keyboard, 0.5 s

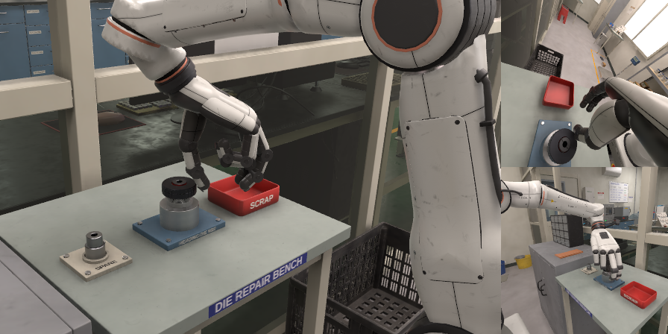R -38 359 838, -1 100 1, 93 1 36, 49, tips 24 40 174, 34 110 178, 9 111 177, -14 57 94, -30 55 84. Camera 453, 2 37 93, 100 -4 0

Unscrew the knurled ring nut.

> a28 w34 z18 thumb -6 -19 2
